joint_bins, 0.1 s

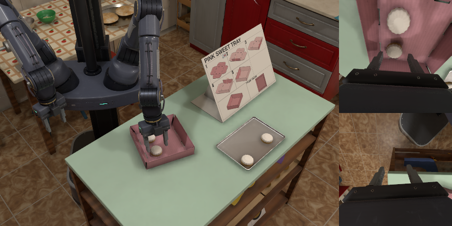R joints -25 26 -4 110 -21 54 -9, 400 -100 111, 0 1 -100, -70 71 1, 60. L joints -7 30 -18 107 -26 31 31, 484 290 44, 20 8 -98, -35 94 0, 66. Torso joints 501. Base. Camera 1361 259 1064, -72 7 -69, 8 100 1

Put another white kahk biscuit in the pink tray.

128 128 128 128 128 128 128 138 132 122 125 125 127 133 124 152 128 128 128 128
